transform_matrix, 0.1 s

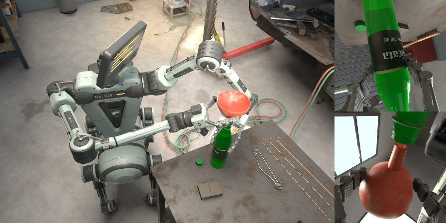R 392 452 363, 22 88 42, -97 24 1, 106. L 395 435 143, 63 -66 -40, 72 69 0, 67. Camera 987 90 1012, -68 13 -72, 18 98 0
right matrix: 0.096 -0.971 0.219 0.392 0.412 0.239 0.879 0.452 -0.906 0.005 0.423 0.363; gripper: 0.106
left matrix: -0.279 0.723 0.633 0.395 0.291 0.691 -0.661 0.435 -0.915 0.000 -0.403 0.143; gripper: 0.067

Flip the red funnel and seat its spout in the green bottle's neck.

right matrix: 0.097 -0.971 0.219 0.393 0.413 0.239 0.879 0.450 -0.906 0.005 0.424 0.353; gripper: 0.102
left matrix: -0.279 0.723 0.632 0.395 0.293 0.691 -0.661 0.436 -0.914 0.001 -0.405 0.142; gripper: 0.063
